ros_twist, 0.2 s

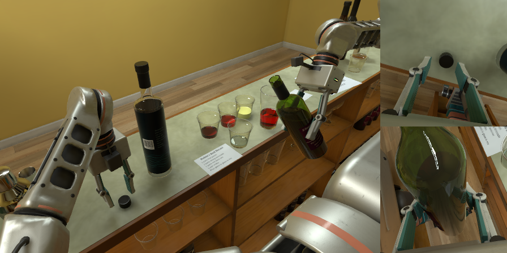R 314 -63 139, -15 56 -82, 96 -12 -26, 72. L 501 418 52, -1 0 -100, 11 -99 0, 52. Camera 28 495 568, 67 -45 -59, -59 -81 -5

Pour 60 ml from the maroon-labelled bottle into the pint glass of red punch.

right_twist: {linear: {x: 0.029, y: -0.060, z: 0.019}, angular: {x: 0.29, y: 0.56, z: -0.29}}
right_gripper: {position: 0.062}
left_twist: {linear: {x: 0.015, y: 0.076, z: 0.129}, angular: {x: 0.00, y: 0.00, z: 0.00}}
left_gripper: {position: 0.052}
